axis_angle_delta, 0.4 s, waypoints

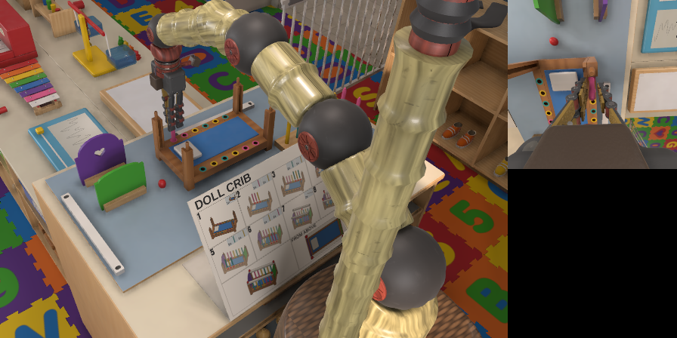R 832 9 128, 1 0 -100, 100 10 1, 21. Base. Camera -199 460 1037, 58 -42 -70, -54 -84 5

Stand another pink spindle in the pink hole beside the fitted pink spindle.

position: -0.7 -0.8 7.3; rotation: 1.00 -0.09 0.04 0.1
